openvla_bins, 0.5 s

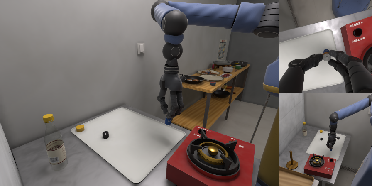R 129 84 655, 1 94 34, 50 29 -81, 14, tips 0 -18 176, 15 19 178, -15 18 178. Base. Camera 446, -1 -94 -33

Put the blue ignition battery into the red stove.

208 126 90 128 128 128 0 128 128 128 128 128 128 128 128 128 128 128 128
